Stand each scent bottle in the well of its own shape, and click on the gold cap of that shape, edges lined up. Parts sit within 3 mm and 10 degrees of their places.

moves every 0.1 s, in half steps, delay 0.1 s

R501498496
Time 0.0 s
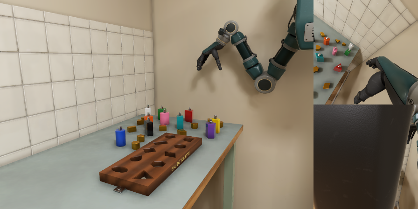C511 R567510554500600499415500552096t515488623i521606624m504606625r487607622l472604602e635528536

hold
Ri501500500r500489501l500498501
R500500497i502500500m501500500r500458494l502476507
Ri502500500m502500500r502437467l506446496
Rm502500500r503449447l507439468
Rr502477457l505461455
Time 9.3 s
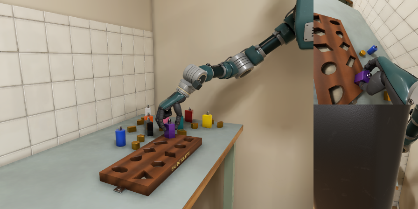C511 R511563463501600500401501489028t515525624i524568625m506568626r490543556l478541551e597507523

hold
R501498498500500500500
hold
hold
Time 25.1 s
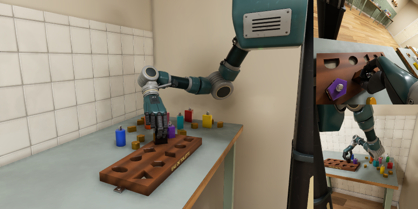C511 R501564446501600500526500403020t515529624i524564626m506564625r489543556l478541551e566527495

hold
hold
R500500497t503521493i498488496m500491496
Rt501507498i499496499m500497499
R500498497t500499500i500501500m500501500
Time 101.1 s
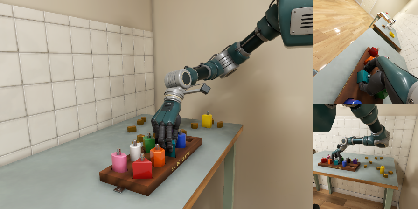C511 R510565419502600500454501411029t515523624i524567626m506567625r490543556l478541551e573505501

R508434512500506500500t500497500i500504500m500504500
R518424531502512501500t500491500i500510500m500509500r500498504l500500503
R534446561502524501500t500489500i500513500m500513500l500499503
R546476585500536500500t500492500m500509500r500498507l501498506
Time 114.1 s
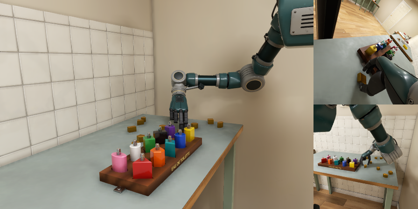C511 R525573486500600499495499400034t515522624i524571625m506572625r490540566l479539559e603520501

R501516498t500511500i500488500m500489500
Rt500503500i500497500m500499500
R501502498t501505498i499500499m500500499r500500499l500500499
Rt501511496i499498498m500498498r500500497l500500497
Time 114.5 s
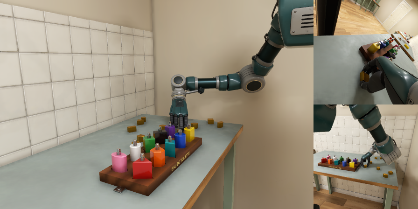C511 R525575486500600500495500400021t515527625i524563626m507564626r490540566l479539559e602521500

Rt502513496i499495498m499495498l501500497
Rr500500497
Rt501513497i499492498m500493498r500500497l501501498
Rl501501498
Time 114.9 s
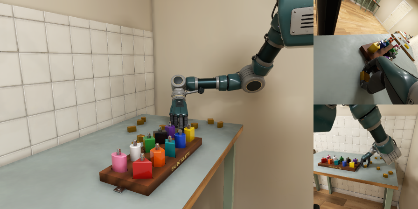C511 R525575486500600500495500400020t515529624i524565625m506565625r490540563l479539556e602521500

Ri499493498m500494498r500500497l500500498
Rr500501497l500500498
R503496497
R501476496r500501497l500501498
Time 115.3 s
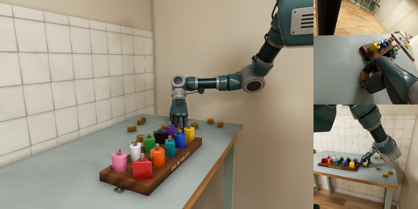C511 R526575486500600500495500400020t515529624i523564625m506564625r490541559l479540553e602521500

R498450493
R494420482500504500500
R492404467500510500500r500501499l500501499
R486408443500514500500
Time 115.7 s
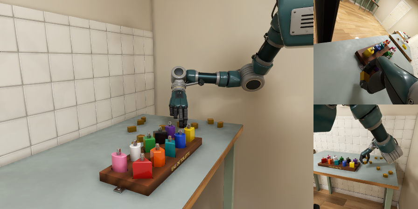C511 R525563484500600500493500400020t515529624i523564625m506564625r490541557l478541552e603519502

R482424420500516500500
R477450401500518500500r500501499
R476470394500520500500
R475486388500520500500
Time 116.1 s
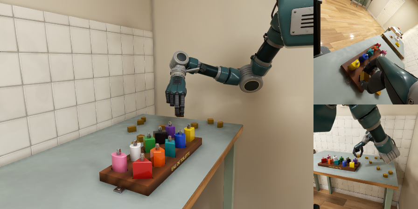C511 R521549467500600500480500402020t515529624i523564625m506564625r490542556l478542551e600520500

R474496387500520500500e472530447
R475500385500520500500e470530440
R475502385500518500500e470526440
R475502388500516500500e467520440
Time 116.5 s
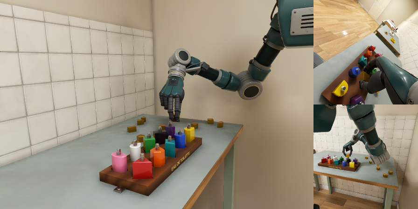C511 R515548440500600500465501406020t515529624i523564625m506564625r490543556l478542551e592528486

R476502394500516500500e466510454
R480504411499512502500e468496482
R484508433499506502500e470486503
R492516464500504500500e485490508
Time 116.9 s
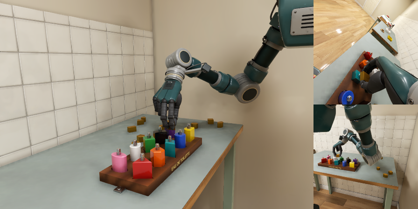C511 R511549422500600500457500410020t515529624i523564625m506564625r490543556l478542551e587528480

R499518486
R503514497
hold
hold
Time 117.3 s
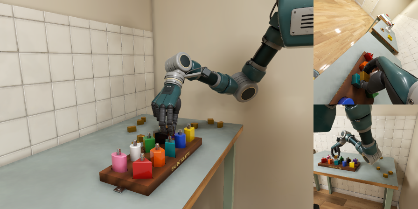C511 R510552420501600500456501410020t515529624i523564625m506564625r490543556l478542551e585527481

hold
hold
hold
R501500498
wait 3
R500504497
R498508499501502498500
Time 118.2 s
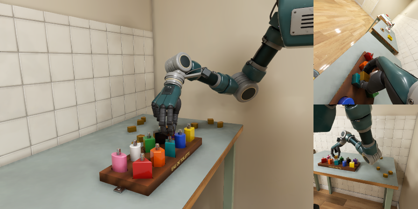C511 R510552420501600500456500410020t515529624i523564625m506564625r490543556l478542551e585527481

R500516497
R500522497
R501522498
R501518498t500510497i500495499m500496498
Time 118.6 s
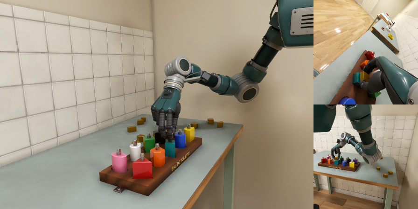C511 R510556420501600501455501411020t515529624i523564625m506564625r490543556l478542551e586528480

R500512497t500503499i500498499m500498499
Rt500499500i500501500m500501500
Rt500499500i500502500
R501498498t500499500i500502500m500502500
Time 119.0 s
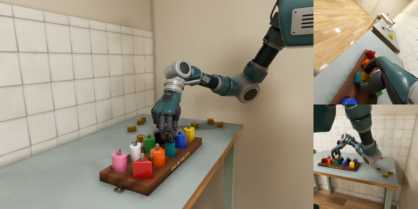C511 R510557420501600501455501411023t515527624i524565625m506565625r490543556l478542551e587528480

R503486497t500498500i500503500m500503500
R503474497t500496500i500504500m500504500
R500470497r500499501l500499501
R500474497m500502500r500497503l500499504
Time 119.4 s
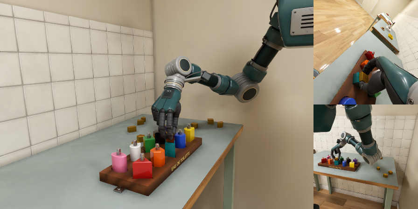C511 R510554420501600501455501411029t515524624i524569625m506569625r490543556l478542551e586528480

R500484497i500501500m500501500r500498506l500499503
Rl501499505
Rr500500503l501499504
Rr500500502l501499504
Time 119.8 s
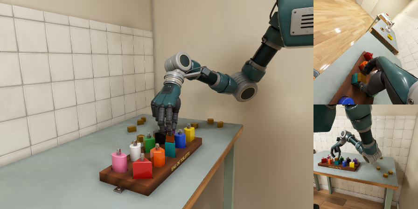C511 R510551420501600501455501411032t515523624i524570625m506570625r490540562l479540557e585527481

R501500496r500500502
R496500489m500501500r500500502
R490500481499500502500r500500502l500500501
R486500477r500500502
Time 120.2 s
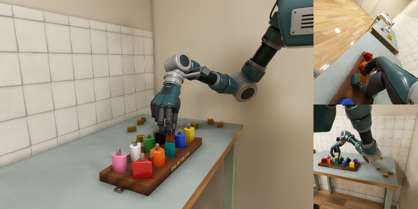C511 R509552419501600500455501411032t515523624i524570625m506571625r490540564l479539559e584527480

R487500478
R490502484
R495506490499500502500
R498514493
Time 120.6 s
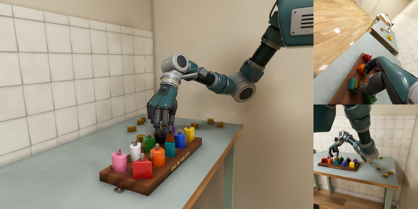C511 R506552415501600500455500410033t515523624i524570625m506571625r490540566l479539560e582527478

R501524496
R503534497
R501542498
R503542500t500504500
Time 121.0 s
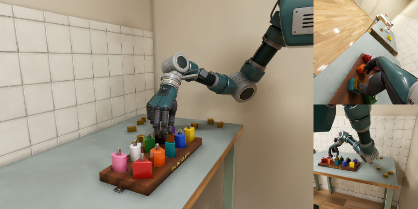C511 R506552415500600500455500411036t515520624i524570625m506571625r490540566l479539560e581527477

R503542500t500505501
hold
R502542501497500500500t500506501
R503542503t500507501
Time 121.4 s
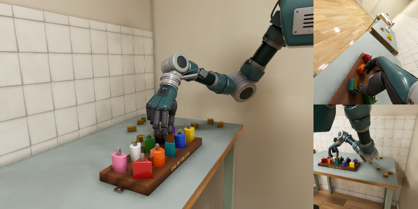C511 R506552415500600502455501411036t515519624i524570625m506571625r490540566l479539560e580527477

Rt499508501
R504540501
R504524501t499508500
R500506503t499509500
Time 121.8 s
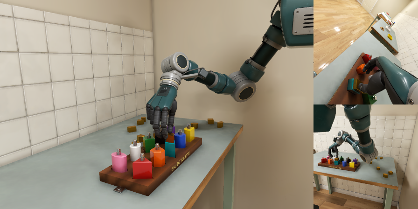C511 R506552415500600503455503411035t515521625i524570625m506571625r490540566l479539560e580527477

R490488512494502500500
R478474528497504503500t500505499i500503500m500502500
R461472551500510503500t500494499i500505500m500504500
R451480569500514503500t500491499
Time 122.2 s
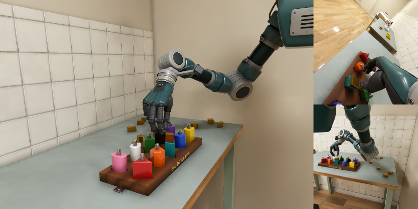C511 R502549419500600502453502412029t515528625i524572625m507572625r490540566l479539560e579526478

R443490578499516502500t500492500
R440498578497518500500
R439508579499520502500
R443522578500520500500
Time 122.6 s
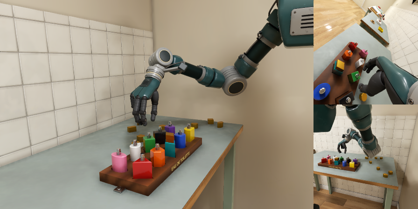C511 R490547436500600500442501418041t515519624i524575625m507575625r490540566l479539560e575521483

R449544567500518500500
R460564552499516502500
R475570534500512503500
R487566518502508501500
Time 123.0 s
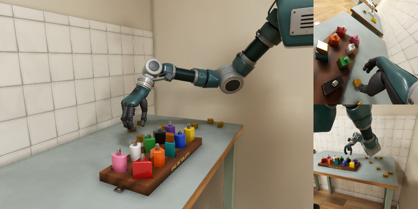C511 R479558450501600499433500426041t515519624i524575625m507575625r490540566l479539560e573519484

R496550505
R500532497
R501516496
hold
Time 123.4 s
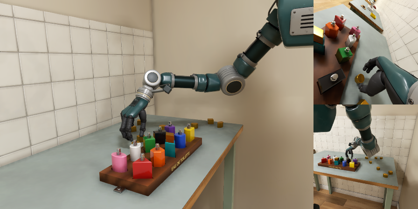C511 R478567451500600500431500428041t515519624i524575625m507575625r490540566l479539560e574520482

hold
hold
R501518498
R500538497t500504500i500498500m500498500
R501540496t500510500i500492500m500492500
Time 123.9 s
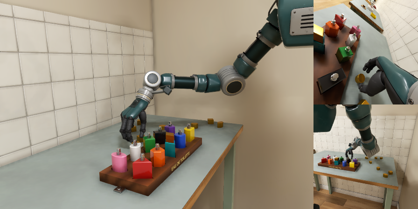C511 R478570451500600500431500428041t515519624i524575625m507575625r490540566l479539560e574521481

R500528497t500513500i500489500m500489500
R500516497t500512500i500489500m500489500
Rt500502500i500491500m500498500
Rt501506498i499500499
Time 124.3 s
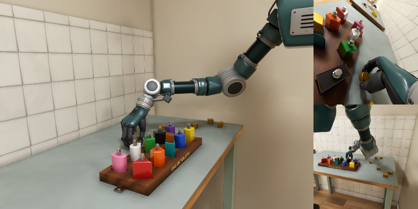C511 R478575451500600500431500428025t514527625i524567626m507567626r490540566l479539560e573521480

Rt502512496i499499499m500497498r500500497l500500497
Rt503517495i499497498m499495498l501500497
Rt502515496i499494499r500500497
Ri499492498m500493498r500500497l501501497
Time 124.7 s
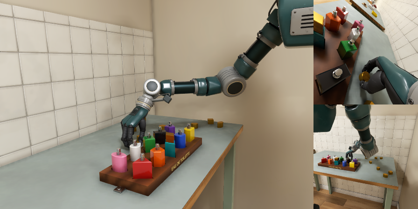C511 R478575451500600500431500428024t515528624i524568625m506568625r490540563l479539557e573521480

hold
Rt501514496r500500497l500500498
Ri499493498r500500497l500500498
R503498497
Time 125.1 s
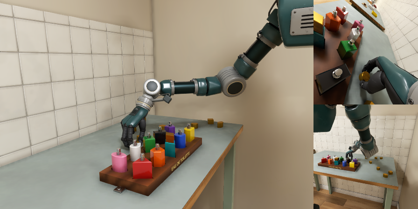C511 R478575451500600500431500428024t515528624i524567625m507567625r491540560l479540554e573521480

R504478498
R505452497r499501498l500501498
R512422495
R525404490
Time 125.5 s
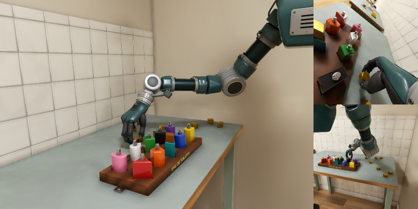C511 R479569451500600500431500428024t515528624i524567625m507567625r490540557l479541552e574521481

R545406481r500502499l500501499
R564420476e535510520
R573448474
R575472472
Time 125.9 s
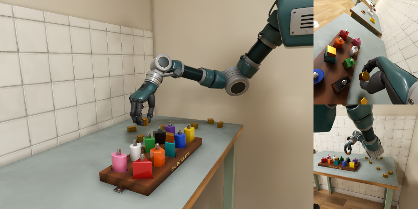C511 R489550448499600500431500428024t515528624i524567625m507567625r490542556l478542551e579522486

R566490476
R559498477
R569502473
R583504469
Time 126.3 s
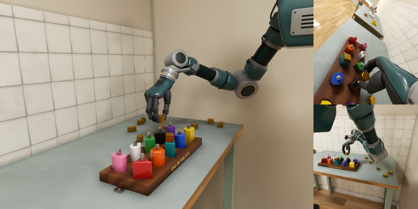C511 R505548442500600500431500428024t515528624i524567625m507567625r490542556l478542551e593526489

R580506472
R564508476
R534516485
R511520494
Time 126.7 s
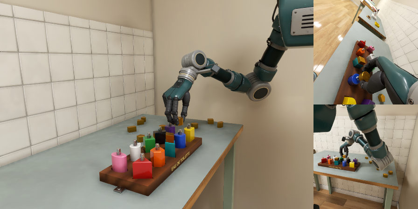C511 R519550438500600500431500428024t515528624i524567625m507567625r490542556l478542551e603529489

R500514497
hold
hold
hold
R500512497
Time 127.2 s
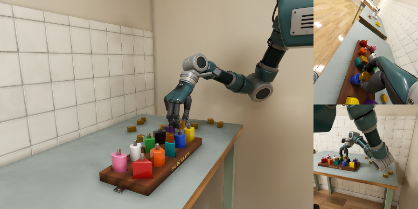C511 R519552438500600500431500428024t515528624i524567625m507567625r490542556l478542551e604529489

R500526497
R500528497498498499500
R500522497t500511497i499495499m500494498
R500514497t500504499i500498499m500498499
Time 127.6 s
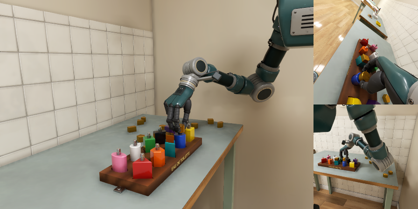C511 R519557438501600499431500427024t515528624i524567625m507567625r490542556l478542551e605529489

Rt500499500i500501500m500501500
Rt500499500i500502500m500502500
R500498497t500498500i500502500m500502500
R500486497t500498500i500503500m500503500
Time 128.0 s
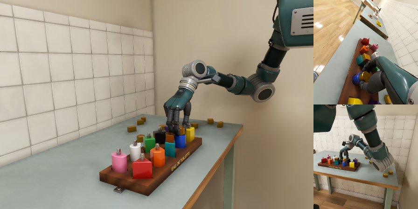C511 R519558438501600499431500427027t515527624i524568625m507569625r490542556l478542551e605529489

R500474497t500494500i500505500m500505500r500499501l500499501
R500472497m500504500r500497503e494498498
R503474497r500499506l501498505e494500498
R503484497r500499505l501499504
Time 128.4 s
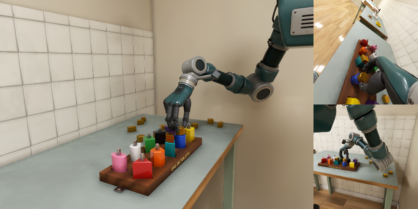C511 R518554438501600499431500427036t515522624i524573625m507573625r490541557l478541552e604529489

R501494498i499500500
Rr500500502l501499503
Rr500500502
R500500494r500500502
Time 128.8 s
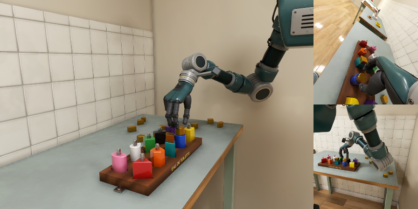C511 R519552438501600499431500427039t515520624i524574625m507574625r490540562l479540556e604529489

R492500488502500501500r500500502l500500502
R485498481r500500502
R480498477
R481500476
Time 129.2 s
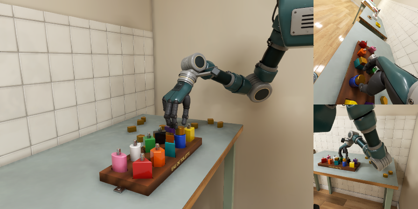C511 R517551436500600499431500427039t515520624i523574625m507574625r490540565l479539559e602529487

R487504481
R494508489
R498514496
R500524497
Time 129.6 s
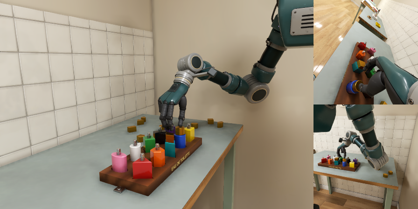C511 R514552433500600499431500427040t515519624i523574625m507574625r490540566l479539559e598530485

R500534497
R501542498
R503542500500500500500
Rt500504501
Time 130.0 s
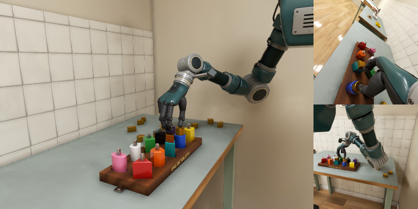C511 R514552432500600500431500427042t515517624i523574625m507574625r490540566l479539559e597530484

R502542501t501504501
Rt501505501
R503538503
R503522503t500506501
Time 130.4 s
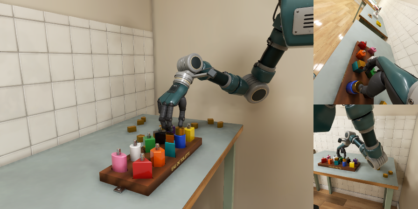C511 R513552432501600502431502428042t515517624i523574625m507574625r490540566l479539559e596530484

R505504504t500506501
R511488515496502502500t500505501
R521474534497506503500
R538470563500512503500t500499500
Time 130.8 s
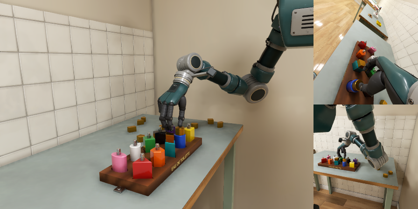C511 R514552434502600501431502428037t515522625i523574625m507574625r490540566l479539559e597529486

R551478581502516501500t500497499
R555490593502520501500
R552496596500522500500e588478539
R552498596500524500500t500499500
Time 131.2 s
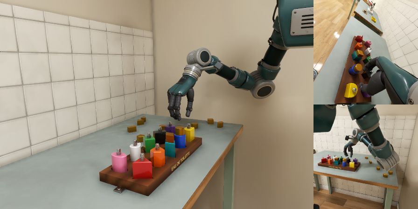C511 R525547453500600502422501438038t515521624i523574625m507574625r490540566l479539559e616525497

R551500594500526500500
R552500596500528500500
R552500596500528500500
R552500596502528501500e586456519
